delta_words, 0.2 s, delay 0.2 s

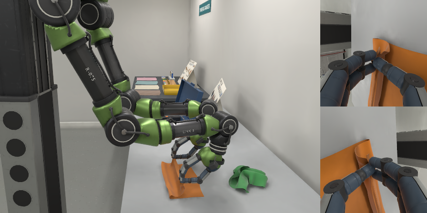R 85 476 889, -78 62 -7, -63 -78 3, 0, tips 0 -7 145, 12 2 146, -12 3 147. L 67 477 1090, -78 62 -7, 62 78 6, 0, tips 0 8 145, 12 -4 147, -12 -2 146. Base. Camera 1351, 0 24 97, 100 -1 0

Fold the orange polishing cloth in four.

R right 12 down 12 tipleft 3t500520489i500485492m500483491 L right 11 down 12 away 2 tipnear 1 tipleft 3t500480489i500517491m500515492 B500500500
